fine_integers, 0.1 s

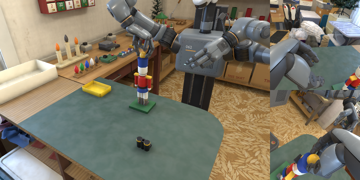R 483 -208 295, 0 0 -100, -19 98 0, 24, tips 18 27 124, 25 67 125, 6 68 125, -13 42 57. L 507 20 303, -7 -70 -71, -99 10 -1, 36, tips 17 -21 124, 26 -73 125, 6 -73 125, -13 -40 67. Camera 1259 127 604, -77 -38 -51, -43 90 -1
48316,-20800,29519,-3067,31264,60,2398,1757,2671,12415,2529,6675,12536,560,6763,12529,-1346,4195,5705,50699,1990,30287,16567,-18375,6950,3577,1714,-2062,12367,2589,-7284,12459,560,-7295,12461,-1309,-4012,6676

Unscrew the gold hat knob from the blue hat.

48322,-20761,29603,-981,31460,84,2635,1747,2518,12412,2530,6831,12534,560,6887,12511,-1323,4116,5745,50676,2004,30306,16553,-18382,6947,3584,1711,-2081,12367,2598,-7276,12462,560,-7287,12465,-1290,-4014,6665
